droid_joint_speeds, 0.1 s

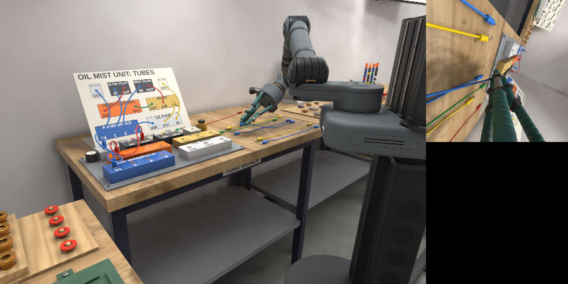R joints 0 79 53 107 14 90 20, 436 -147 888, 50 71 -50, -56 70 44, 15. Torso joints 717. Base. Camera 253 963 1184, 26 -91 -33, -96 -28 0

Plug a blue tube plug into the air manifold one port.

[-0.26, 0.16, -1.06, 0.39, -0.14, 0.01, 0.26, 0.93, 0.003, 0.000, 0.000, 0.00]
